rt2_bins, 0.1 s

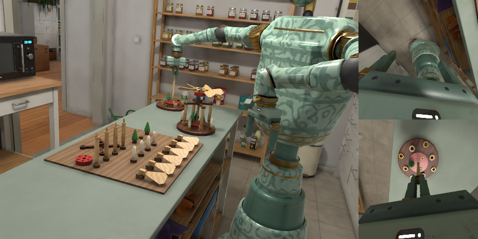R 232 -775 192, -1 0 -100, -97 25 0, 9. L 298 163 160, -1 0 -100, 0 -100 0, 110. Base. Camera 941 908 504, -40 -87 -30, -92 39 10

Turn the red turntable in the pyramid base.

0 129 128 128 128 128 113 238 128 128 128 128 128 128 0 128 128 128
